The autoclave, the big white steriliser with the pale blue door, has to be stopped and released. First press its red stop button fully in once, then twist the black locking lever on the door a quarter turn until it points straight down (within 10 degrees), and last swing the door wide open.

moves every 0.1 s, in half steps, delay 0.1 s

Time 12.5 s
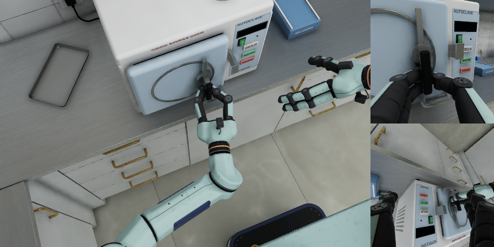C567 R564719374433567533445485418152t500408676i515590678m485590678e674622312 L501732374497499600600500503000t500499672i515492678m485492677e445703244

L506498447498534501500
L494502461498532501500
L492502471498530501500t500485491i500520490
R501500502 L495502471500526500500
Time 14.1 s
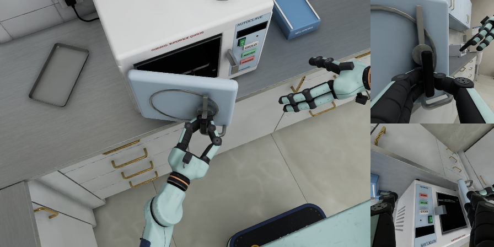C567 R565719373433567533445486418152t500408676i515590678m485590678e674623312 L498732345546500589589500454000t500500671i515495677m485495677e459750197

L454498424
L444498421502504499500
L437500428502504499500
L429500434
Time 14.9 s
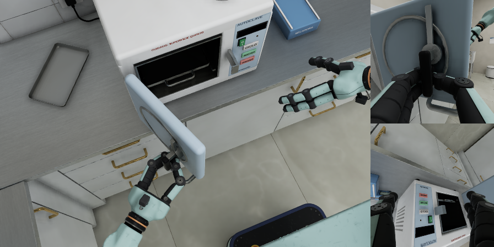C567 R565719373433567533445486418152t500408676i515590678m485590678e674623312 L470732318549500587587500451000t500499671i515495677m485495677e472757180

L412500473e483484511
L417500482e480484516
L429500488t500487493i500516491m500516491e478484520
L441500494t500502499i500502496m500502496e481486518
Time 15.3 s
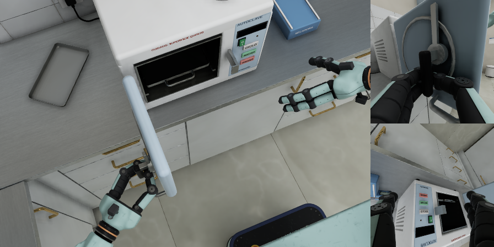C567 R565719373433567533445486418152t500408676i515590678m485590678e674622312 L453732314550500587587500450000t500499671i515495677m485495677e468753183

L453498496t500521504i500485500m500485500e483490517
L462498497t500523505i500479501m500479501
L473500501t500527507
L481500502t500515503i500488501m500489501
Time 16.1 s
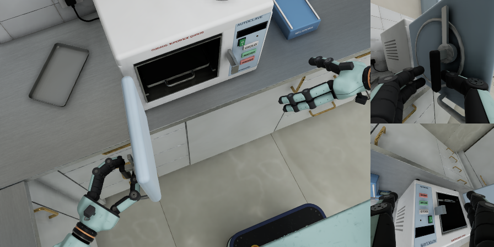C567 R564719373433567533445486418152t500408676i515590678m485590678e674623312 L441731313549500587587500451034t500529677i515472678m485473678e464751187

hold
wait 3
L502500499
hold
hold
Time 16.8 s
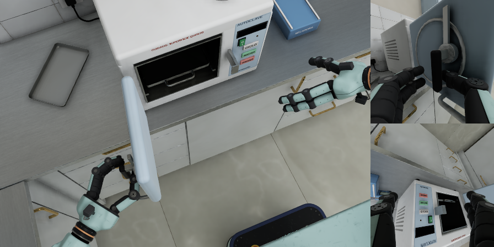C567 R564719373433567533445486418152t500408676i515590678m485590678e674623312 L441732313549500587587500451034t500529677i515472678m485473678e464751187

hold
L498500494t500503500i500497500m500497500
L494500487t500506500i500494500m500493500
L490500478t500509500i500491500m500490500
L485498469t500510500i500490500m500490500
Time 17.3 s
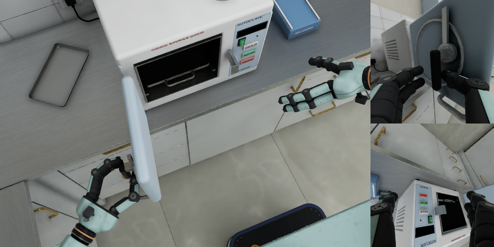C567 R564719373433567533445486418152t500408676i515590678m485590678e674623312 L440732311549500587587500451045t500535677i515467678m485467678e465750186

L482496455500498500500m500493500
L481494441500496500500
L484490429500488500500i500498500e538500449
L490484424500480500500e555506435
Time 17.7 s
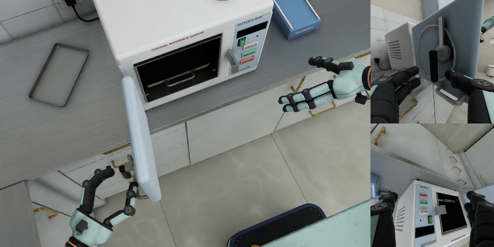C567 R564719373433567533445486418152t500408676i515590678m485590678e674623312 L436731301547500588588500453058t500541677i515460678m485460678e469749178

L499484429500480500500e558504435
L505484439500484500500e550500447
L507488458500492500500
L506490472501496502500
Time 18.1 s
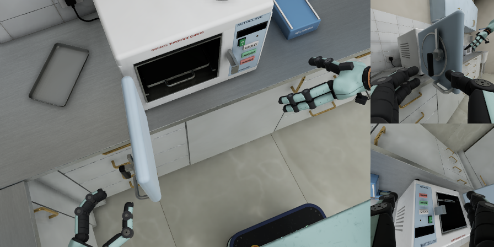C567 R564719373433567533445486418152t500408676i515590678m485590678e674623312 L436728287534500594594500466059t500541677i515460678m485460678e480749167

L503494487
L500498497500500500500
hold
hold
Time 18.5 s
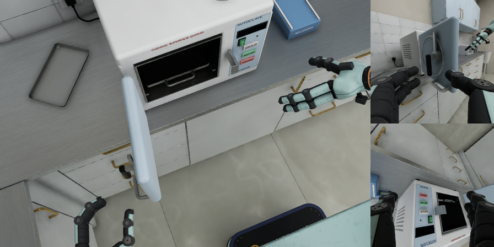C567 R564719373433567533445486418152t500408676i515590678m485590678e674623312 L436727284533500594594500467059t500541677i515460678m485460678e481749166

hold
hold
hold
hold
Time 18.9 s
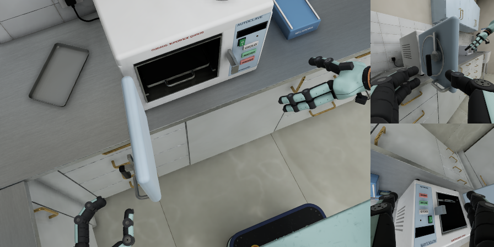C567 R564719373433567533445486418152t500408676i515590678m485590678e674623312 L436727284533500594594500467059t500541677i515460678m485460678e481749166

hold
hold
hold
hold
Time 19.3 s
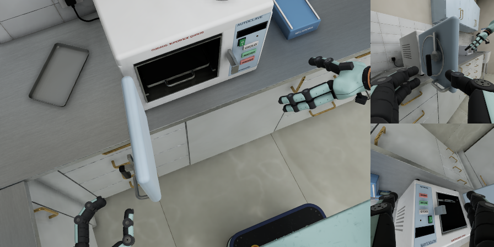C567 R564719373433567533445486418152t500408676i515590678m485590678e674623312 L436727284533500594594500467059t500541677i515460678m485460678e481749166

done
